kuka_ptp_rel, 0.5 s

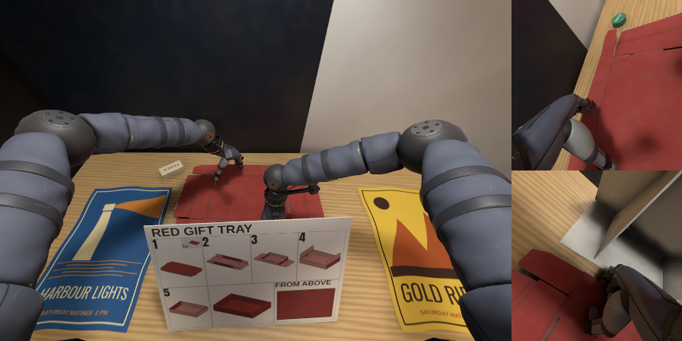R joints 86 16 -123 91 105 -61 -110, 431 -71 806, 33 -2 -94, -94 5 -33, 24, tips 16 20 106, 16 74 108, 6 43 74, -10 40 66, -21 39 60. L joints 90 20 -123 67 107 -36 -5, 627 100 858, -16 16 -97, -68 70 22, 96, tips 15 12 123, 21 -106 124, 5 -106 125, -13 -107 122, -28 -104 102. Torso joints 731. Base. Head 0 49. Camera 128 -1 1440, 66 0 -75, 0 -100 0

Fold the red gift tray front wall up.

R: PTP_REL {A1 0.01, A2 0.04, A3 -0.01, A4 0.06, A5 -0.03, A6 0.03, A7 0.02}
R: GRIP(23.3)
L: PTP_REL {A1 -3.73, A2 5.19, A3 6.73, A4 6.83, A5 1.40, A6 0.24, A7 -18.32}
